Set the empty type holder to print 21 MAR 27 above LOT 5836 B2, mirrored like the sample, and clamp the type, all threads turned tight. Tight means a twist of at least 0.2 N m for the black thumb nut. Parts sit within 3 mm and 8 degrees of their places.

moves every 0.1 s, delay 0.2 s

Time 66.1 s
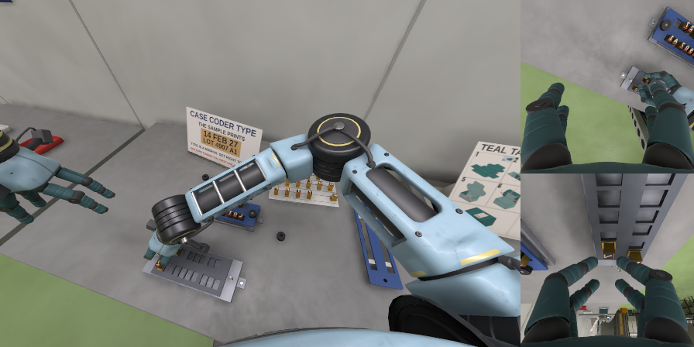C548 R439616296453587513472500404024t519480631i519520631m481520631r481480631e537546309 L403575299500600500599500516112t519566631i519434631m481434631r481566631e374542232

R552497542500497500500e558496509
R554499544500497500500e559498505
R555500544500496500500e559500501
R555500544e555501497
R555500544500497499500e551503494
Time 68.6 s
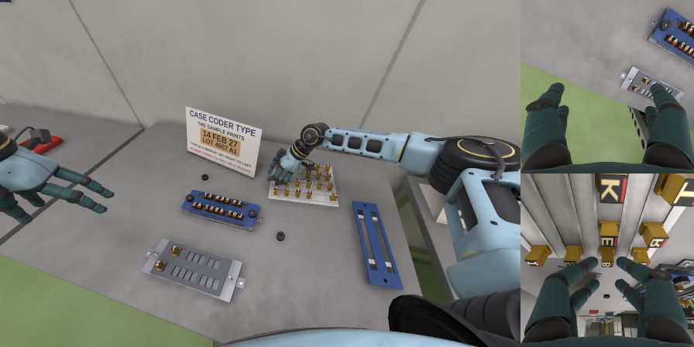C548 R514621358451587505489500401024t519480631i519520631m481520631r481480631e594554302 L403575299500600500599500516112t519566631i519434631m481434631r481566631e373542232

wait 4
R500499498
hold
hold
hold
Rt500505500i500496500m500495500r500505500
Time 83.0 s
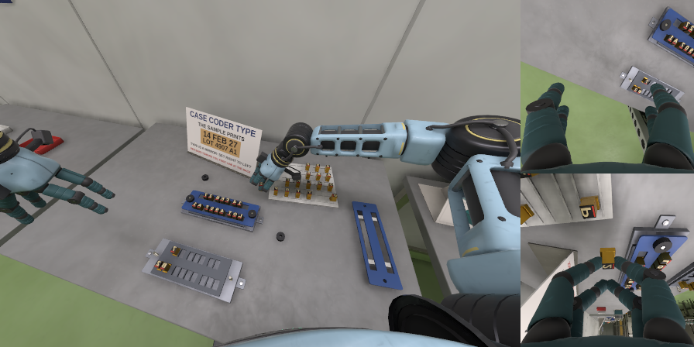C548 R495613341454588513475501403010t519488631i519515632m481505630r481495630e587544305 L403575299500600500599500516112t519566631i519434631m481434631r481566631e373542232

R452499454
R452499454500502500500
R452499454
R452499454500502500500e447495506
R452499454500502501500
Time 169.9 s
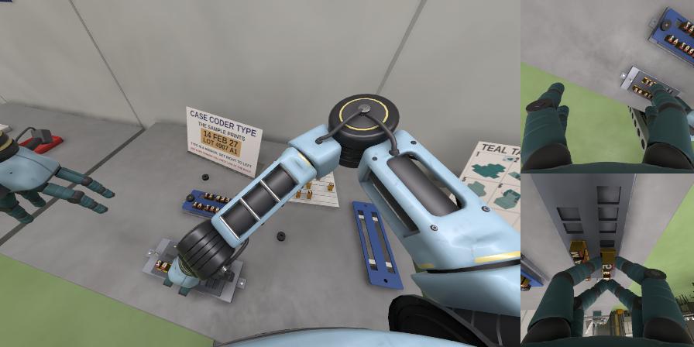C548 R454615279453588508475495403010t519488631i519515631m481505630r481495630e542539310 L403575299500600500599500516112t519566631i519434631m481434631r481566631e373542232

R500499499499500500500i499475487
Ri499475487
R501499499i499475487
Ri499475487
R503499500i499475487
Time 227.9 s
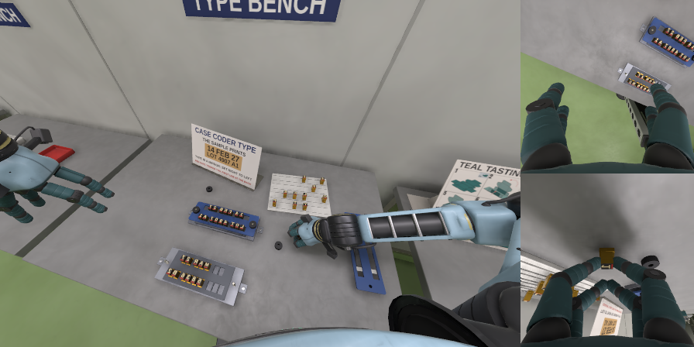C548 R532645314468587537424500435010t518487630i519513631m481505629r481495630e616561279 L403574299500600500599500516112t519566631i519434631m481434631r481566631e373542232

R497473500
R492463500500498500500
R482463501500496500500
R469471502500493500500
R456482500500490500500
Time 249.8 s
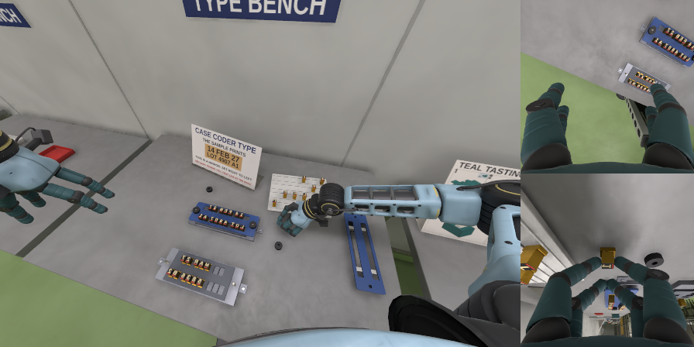C548 R523645323453587513474500404016t519485631i519517631m481506632r481492631e611564286 L403575299500600500599500516112t519566631i519434631m481434631r481566631e373542232

Rt500502499i500496499m500493497r500507497
Rt500507497i500487495m500485493r500515493
Rt500513493i500479489m500477486r500523487
R500498499r500522487
R501489499t500513494i500479490m500477486r500523487
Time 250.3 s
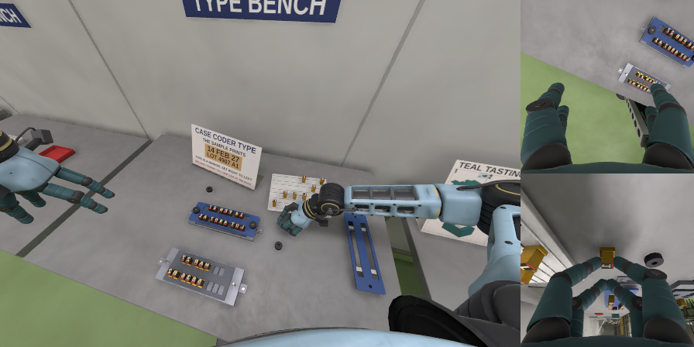C548 R523645323453587513474500404011t519487630i519514630m481505631r481494631e611564286 L403575299500600500599500516112t519566631i519434631m481434631r481566631e373542232

R500478499
R495467496
R487462490
R473467482
R461477475
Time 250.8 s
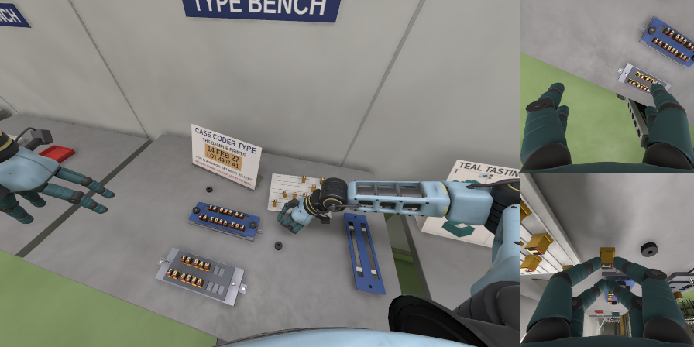C548 R521636322453587513474500404010t519487630i519514630m481504631r481494631e612561284 L403575299500600500599500516112t519566631i519434631m481434631r481566631e373542232

R451487469e471505530
R446494466
R444498464
R444499464
R443499463e445520530
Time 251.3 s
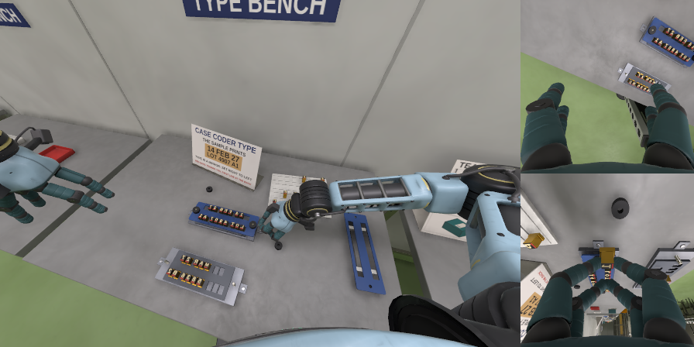C548 R501630310454588513474500404010t519487630i519514630m481504631r481494631e601563296 L403575299500600500599500516112t519566631i519434631m481434631r481566631e373542232

R443499463e441520526
R444499464e438517522
R445500465e436517516
R449502467e439517509
R455505470e446517503
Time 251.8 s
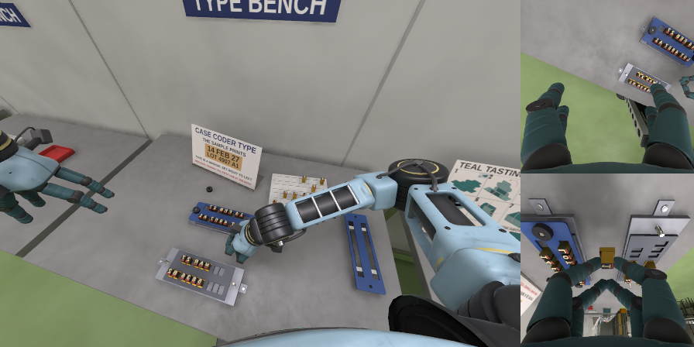C548 R477630296454588513474500404010t519487630i519514630m481504631r481494631e576571307 L403575299500600500599500516112t519566631i519434631m481434631r481566631e373542232

R468509477500501501500e460515499
R480512485
R491509493
R497505497
hold
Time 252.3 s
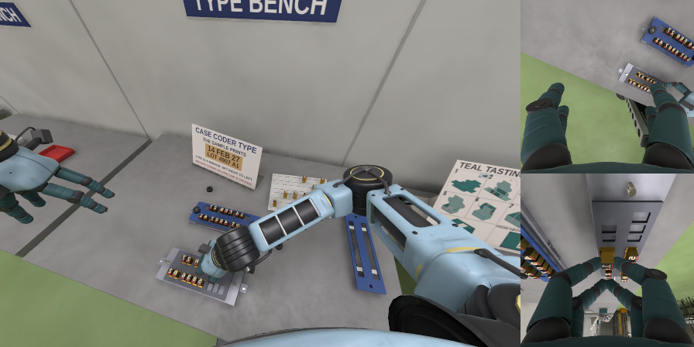C548 R464633287453587514473500404010t519487630i519514630m481504631r481494631e561577308 L403575299500600500599500516112t519566631i519434631m481434631r481566631e373542232

hold
hold
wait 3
R503500500
hold
hold
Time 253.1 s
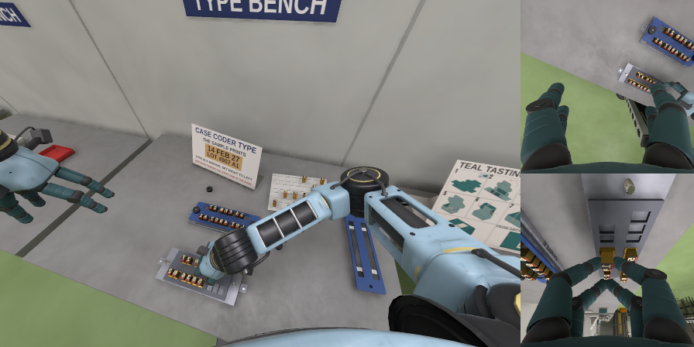C548 R463634287453587513473500404010t519487630i519514630m481504631r481494631e559578307 L403575299500600500599500516112t519566631i519434631m481434631r481566631e373542232

R501499499
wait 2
R501505499498500500500
R500510499497500500500
R501514499497500500500
R501514500
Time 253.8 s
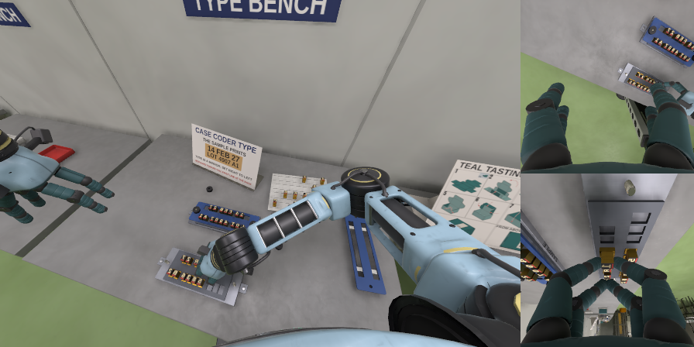C548 R463636287453588512473498404010t519487630i519514630m481504631r481494631e560578307 L403575299500600500599500516112t519566631i519434631m481434631r481566631e373542232

R501512499
R501510499
R501508499
R501506499
hold
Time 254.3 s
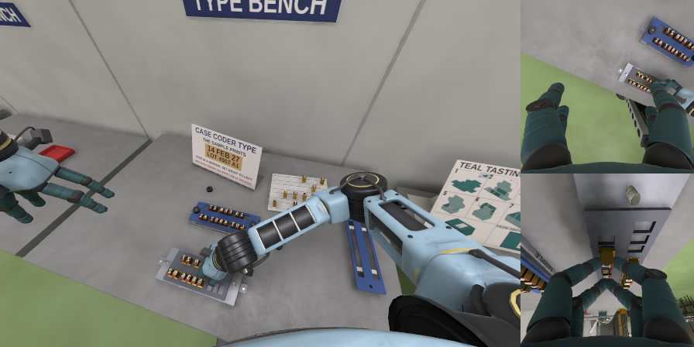C548 R463641287453588511473497404010t519487630i519513630m481504631r481494631e560581306 L403575299500600500599500516112t519566631i519434631m481434631r481566631e373542232

R501502499
hold
hold
hold
Rt500506498i500489496m500488494r500512494
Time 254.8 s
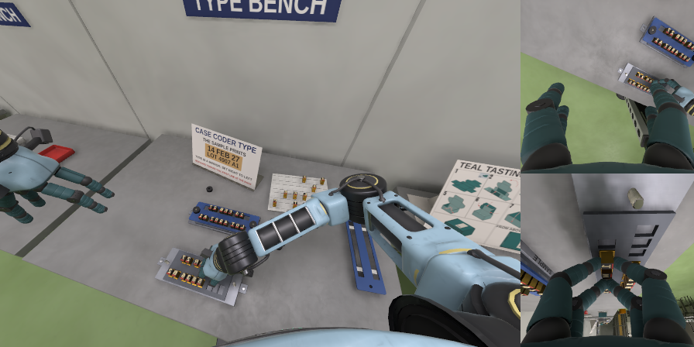C548 R463642287453588511473497404010t518487630i519514630m481504631r481494631e560582306 L403575299500600500599500516112t519566631i519434631m481434631r481566631e373542232

R501499499t501500500i500501500m500499500r500499500
Rt500498500i500502500m500502500r500498500
Rt500496500i500504500m500504500r500496500
Rt500492500i500507500m500512499r500488499
Rt500492500i500507500m500513499
Rt500497501i500502500m500511500r500491500
Rt500501501
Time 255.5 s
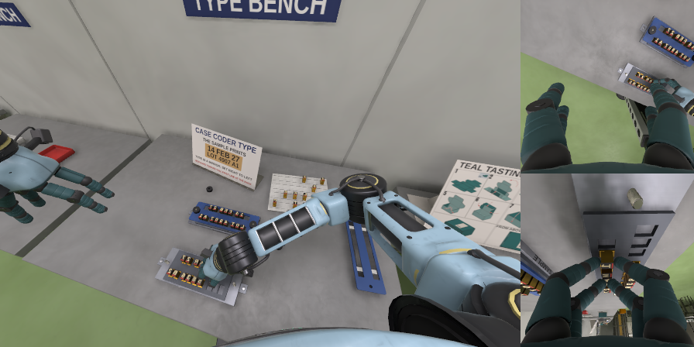C548 R463642287453588511473497404022t519481630i519519631m481511631r481487631e560582306 L403575299500600500599500516112t519566631i519434631m481434631r481566631e373542232

hold
R501498499
R501497499
R501495499
R501493499
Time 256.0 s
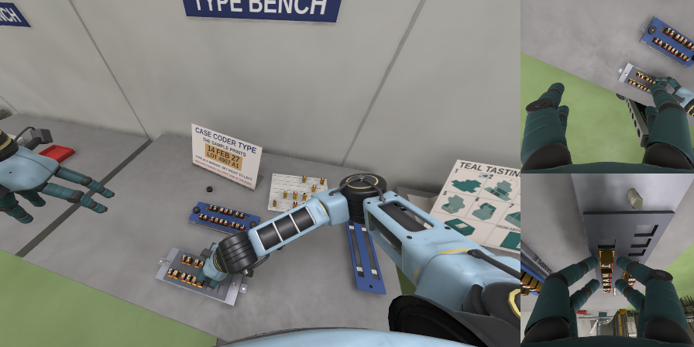C548 R463642287453588511473497404023t519480631i519520631m481520631r481481631e560581306 L403575299500600500599500516112t519566631i519434631m481434631r481566631e373542232

R501489499
R504486501500499500500e501490504
R508483505
R517485513
R529489523500499500500
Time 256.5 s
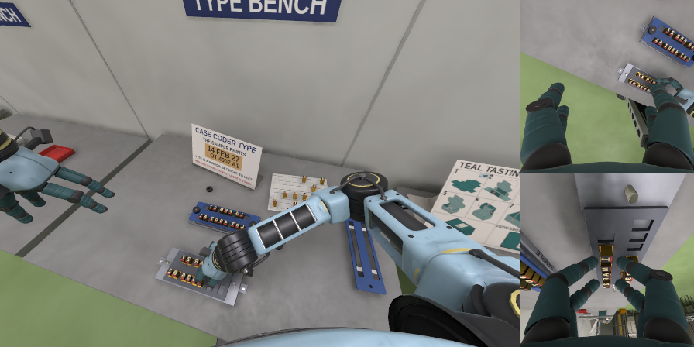C548 R463638287453588510473497404023t519480631i519520631m481520631r481481631e561579307 L403575299500600500599500516112t519566631i519434631m481434631r481566631e373542232

R540493532
R547496537501498500500e553479496
R550498540501498500500e554477492
R551499540501498500500e553478487
R550499540501498500500e548479484
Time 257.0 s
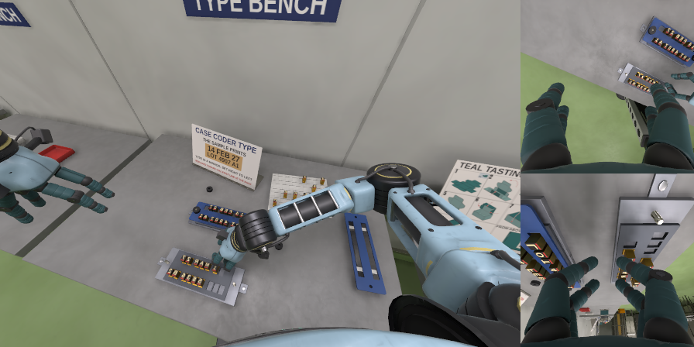C548 R477634299453588510475498403023t519480631i519520631m481520631r481480631e580571306 L403575299500600500599500516112t519566631i519434631m481434631r481566631e373542232

R550499540
R550500541501498499500
R551500541
R551500541501498500500
R550499540501498500500
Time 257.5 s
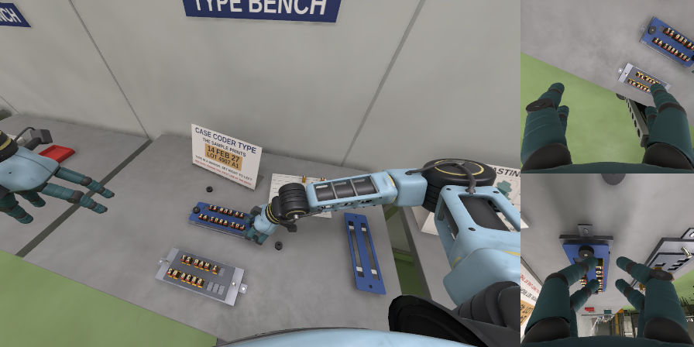C548 R498634316453588509478499402023t519480631i519520631m481520631r481480631e598564298 L403575299500600500599500516112t519566631i519434631m481434631r481566631e373542232

R550500540501498500500
R550500540501498500500
R548500538501498500500
R544501535
R536504528
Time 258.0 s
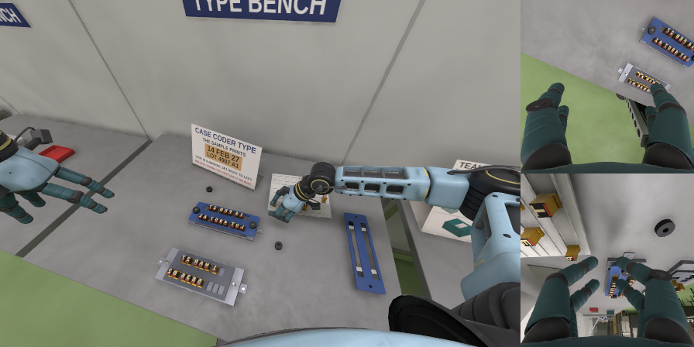C548 R519634333452587509481499402023t519480631i519520631m481520631r481480631e608561289 L403575299500600500599500516112t519566631i519434631m481434631r481566631e373542232

R526507521501499500500
R516509513
R508510506e497501503
R503511501e497501503
R501512499e496502504
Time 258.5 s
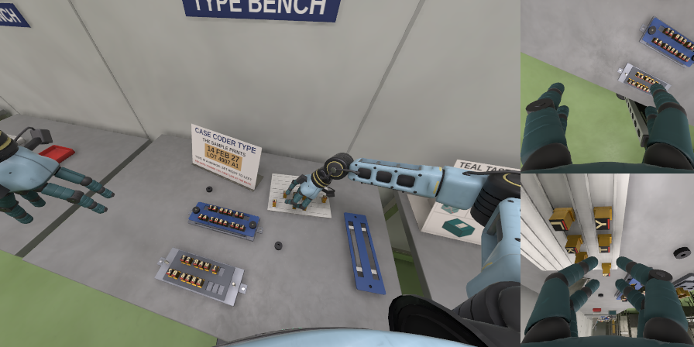C548 R532637343452587508482500402023t519480631i519520631m481520631r481480631e609561288 L403575299500600500599500516112t519566631i519434631m481434631r481566631e373542232

R501511499
R500510499
R500507499
hold
hold
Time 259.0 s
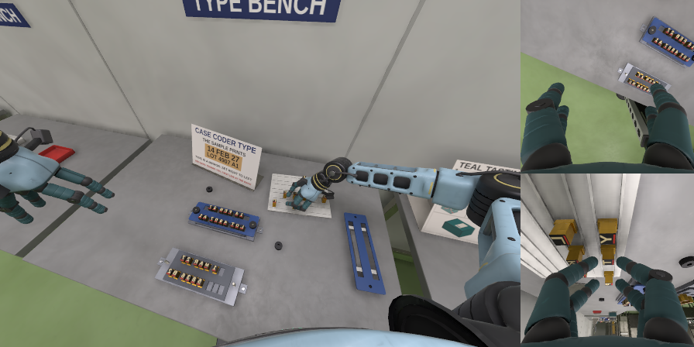C548 R532641343452587509482500402023t519480631i519520631m481520631r481480631e608563289 L403575299500600500599500516112t519566631i519434631m481434631r481566631e373542232

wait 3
R500499499
hold
hold
Rt500505500i500496501m500495500r500505500
R500499499
Rt500505500i500496500m500494500r500505500
Rt500505500i500495500m500494500r500505500
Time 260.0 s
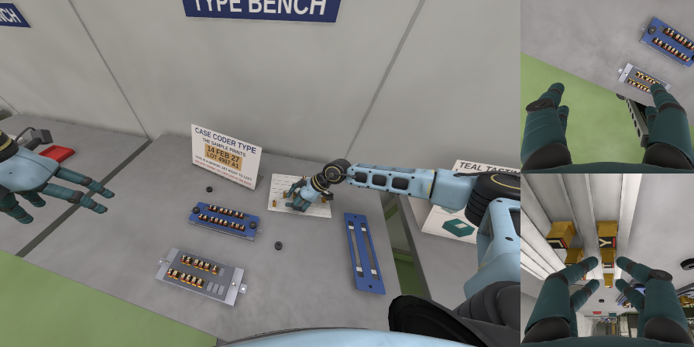C548 R532642343452587509482500402020t519482631i519518631m481518631r481482631e608563289 L403575299500600500599500516112t519566631i519434631m481434631r481566631e373542232

Rt500505500i500494500m500495500r500505500
Rt500501500i500499500m500494500r500505500
Rm500494500r500505500
Rm500494500r500505500
Rm500495500r500505500
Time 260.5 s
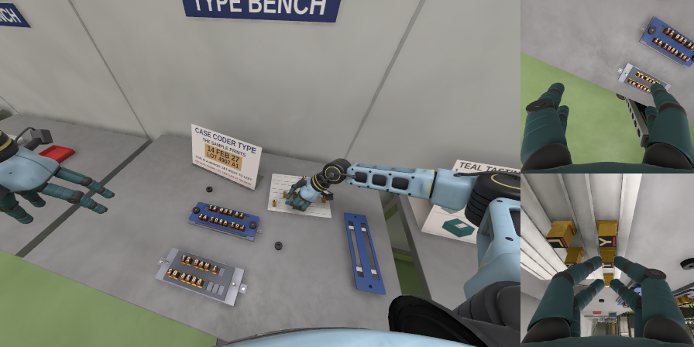C548 R532642343452587509482500402013t519487632i519516632m481511631r481489631e608563289 L403575299500600500599500516112t519566631i519434631m481434631r481566631e373542232

Rt500504498i500494498m500496498r500503498
Rt500509496i500486494m500489494r500511494
Rt500514494i500478490m500481489r500518489
R500494499t500515493i500476488m500480487r500521488
R500483499i500477489m500480488r500520489
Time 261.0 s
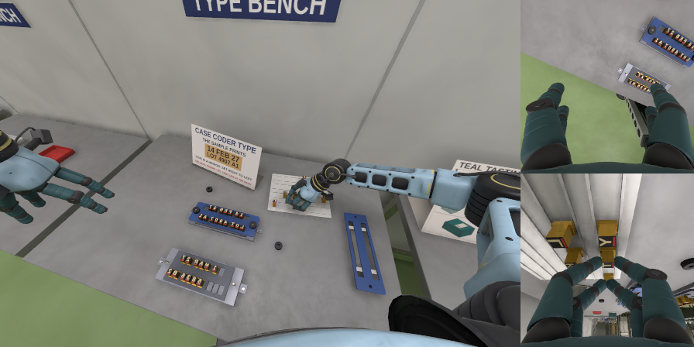C548 R532642343452587509482500402011t519488631i519515631m481505630r481493630e608563289 L403575299500600500599500516112t519566631i519434631m481434631r481566631e373542232

R497473495i500477489
R491468489t500514494m500481489
R479472479500501500500
R467480468500502500500
R457489459500502500500
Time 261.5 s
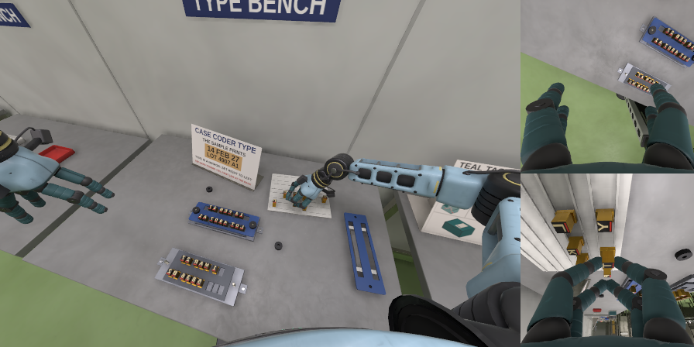C548 R530634341452587509482500402010t519488630i519515631m481504630r481494630e610559287 L403575299500600500599500516112t519566631i519434631m481434631r481566631e373542232

R452495453500502500500
R451498451500502500500e483504517
R450499450499503501500e478504521
R451499450499503501500
R451499450499503501500
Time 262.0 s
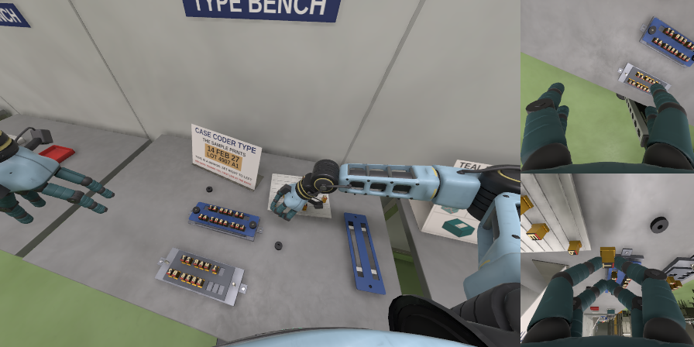C548 R512630325453588511479501402010t519488630i519515631m481504630r481494630e605560293 L403575299500600500599500516112t519566631i519434631m481434631r481566631e373542232

R451499451500503501500
R450499451500503501500
R451499451500503501500e449520523
R451499451e442521520
R451499451500503501500e438522516
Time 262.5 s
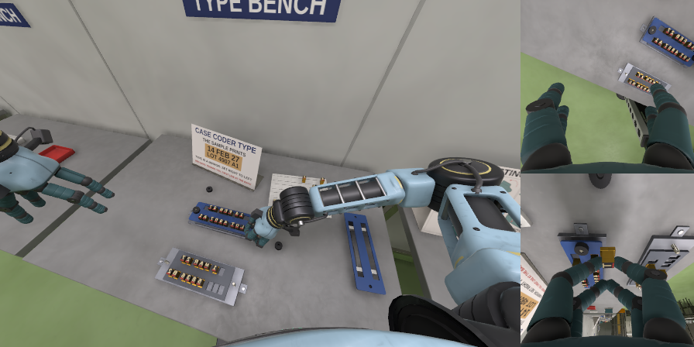C548 R492630306453588513475501403010t519488630i519515631m481504630r481494630e593565301 L403575299500600500599500516112t519566631i519434631m481434631r481566631e373542232

R451499451e433523510
R453500453500503501500e435522505
R457502456e438521498
R465506464500502501500e450518495
R476509474
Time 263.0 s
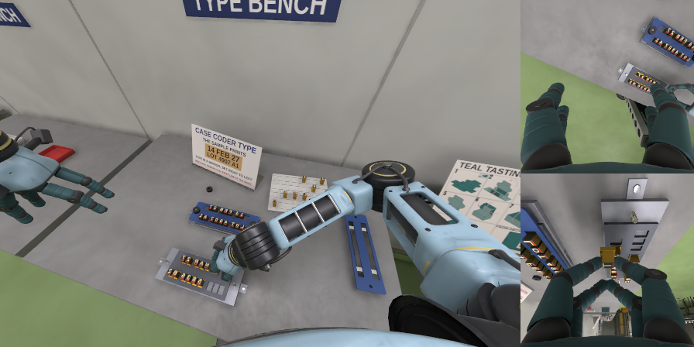C548 R469630285454587515471501404010t519488630i519515631m481504630r481494630e562576308 L403575299500600500599500516112t519566631i519434631m481434631r481566631e373542232

R487510484
R495506492
hold
hold
R501500499
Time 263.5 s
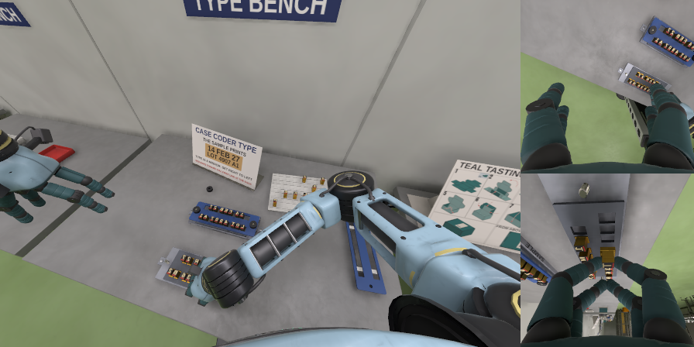C548 R461633276453587515469500405010t519488630i519515631m481504630r481494630e552580306 L403575299500600500599500516112t519566631i519434631m481434631r481566631e373542232

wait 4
R502500499
hold
hold
R502504501498499501500
R502510502497498501500
R502514502
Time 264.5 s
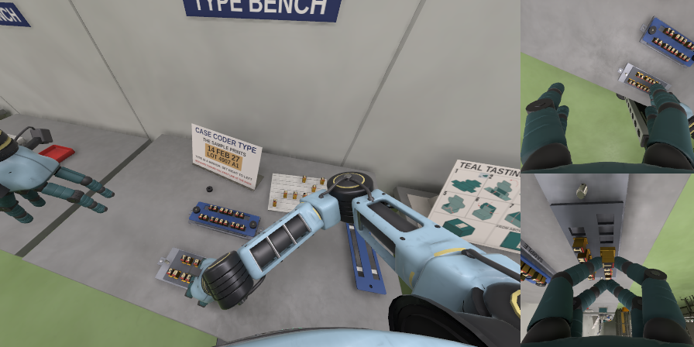C548 R461634276453587515470500405010t519488630i519515631m481504630r481494630e553581306 L403575299500600500599500516112t519566631i519434631m481434631r481566631e373542232

R502515501
R501512500
R501510499
R501507499
R501506499
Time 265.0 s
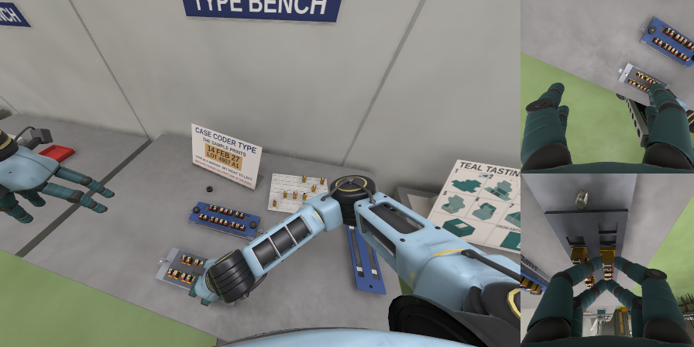C548 R461640277452587512471497404010t519488630i519515631m481504630r481494630e555583305 L403575299500600500599500516112t519566631i519434631m481434631r481566631e373542232

R502505499
hold
hold
hold
hold
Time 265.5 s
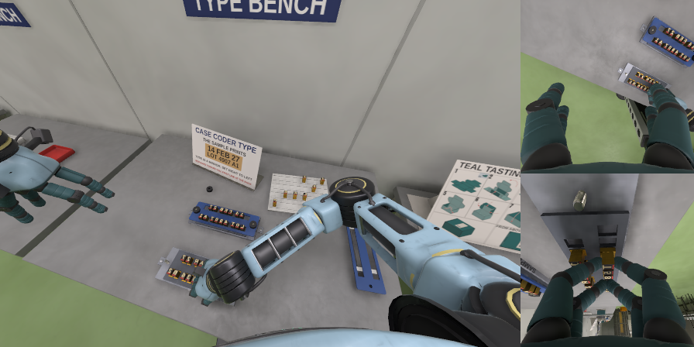C548 R461640277452587512471497404010t518488630i519514631m481504630r481494630e555584305 L403575299500600500599500516112t519566631i519434631m481434631r481566631e373542233

R502497499
R502491499
R502483499e499491504
R501477499t500513495i500476488e499488506
R501481499e499490505
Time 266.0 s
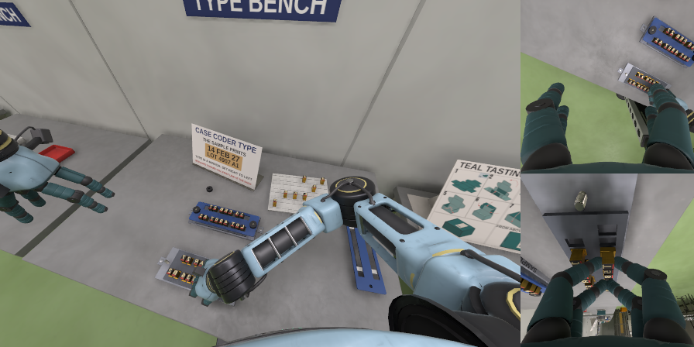C548 R461638277452587512471497404010t519488630i519514631m481504630r481494630e555583305 L403575299500600500599500516112t519566631i519434631m481434631r481566631e373542232

Re499495502
hold
hold
hold
R501501498501498504500
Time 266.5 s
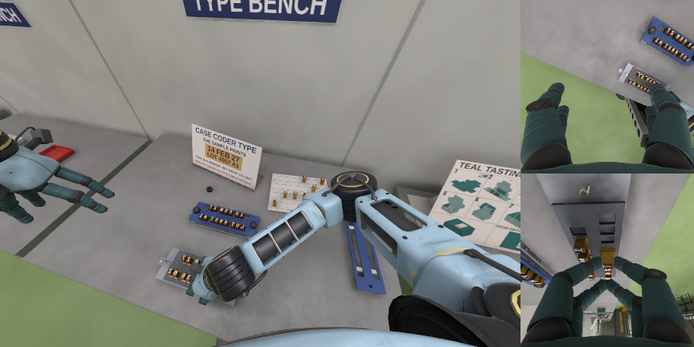C548 R461634277452587512471497404010t519488631i519514631m481504630r481494630e554580306 L403575299500600500599500516112t519566631i519434631m481434631r481566631e373542232

R501502498502497507500
R502506498502497507500
R502509499
R502513499
R501514499
R501512499
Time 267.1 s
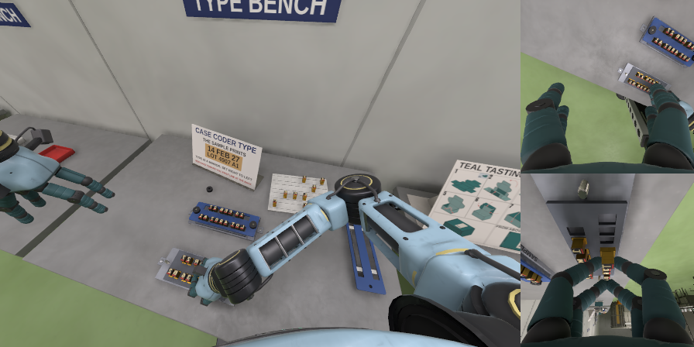C548 R461636276446583512474497403010t519488631i519514631m481504630r481494630e558583305 L403575299500600500599500516112t519566631i519434631m481434631r481566631e373542232

R501510499e498502499
R501508499
R501506499
R501504499
hold
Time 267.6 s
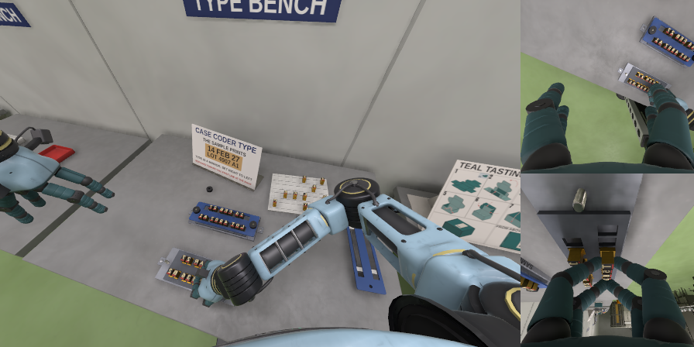C548 R461641276446583512474498403010t519488631i519514631m481504630r481494630e558584304 L403575299500600500599500516112t519566631i519434631m481434631r481566631e373542232

hold
hold
Rt500507497i500488495m500490495r500510495
R501499499t501500500i500501500m500501500r500500501
Rt500498500i500502500m500502500r500498500
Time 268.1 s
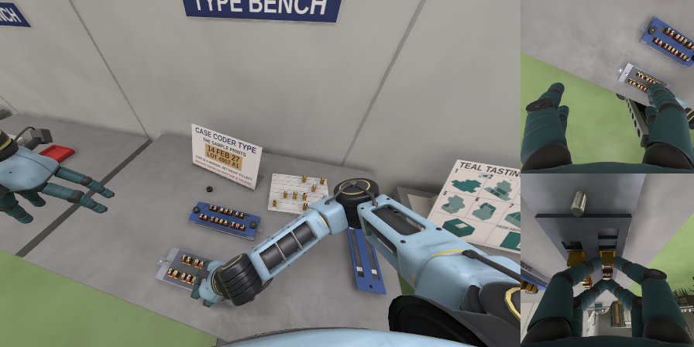C548 R461642276446583512474498403010t519488631i519514631m481504630r481494630e558584304 L403575299500600500599500516112t519566631i519434631m481434631r481566631e373542232

Rt500496500i500504500m500504500r500496500
Rt500492500i500507500m500512500r500489500
Rt500492500i500507500m500512500
Rt500497500i500502500r500491500
Ri500499500m500506500r500495500
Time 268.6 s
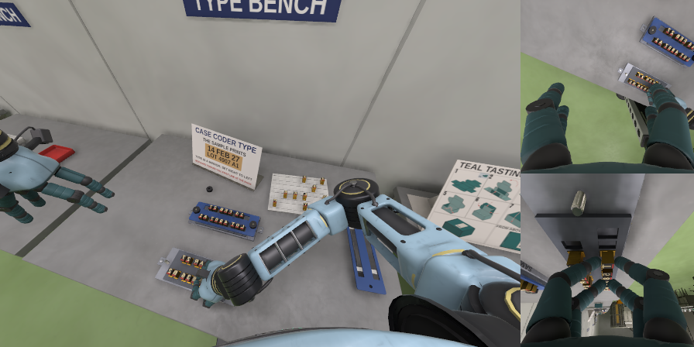C548 R461641276446583512474497403022t519482631i519520631m481512631r481487631e558584304 L403575299500600500599500516112t519566631i519434631m481434631r481566631e373542232

hold
R501498500
R501497499
R501495499
R501493499
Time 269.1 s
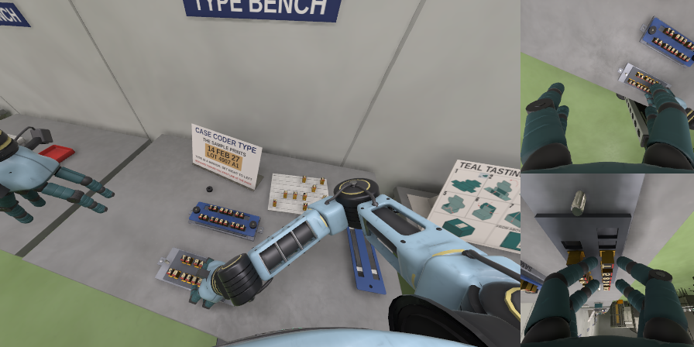C548 R461641276446583512474497403024t519480631i519520631m481520631r481480631e558584304 L403575299500600500599500516112t519566631i519434631m481434631r481566631e373542232

R501488499
R504485503
R509484508
R518486519
R528490532501499499500e536478507
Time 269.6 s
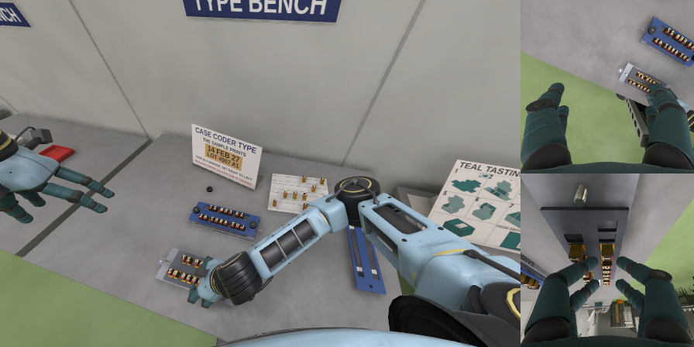C548 R461637277446583512474497403024t519480631i519520631m481520631r481480631e559582305 L403575299500600500599500516112t519566631i519434631m481434631r481566631e373542232

R538494543e548472505
R543497549500499499500e553469501
R545499551500499499500
R545499552500499499500
R545500552500498498500
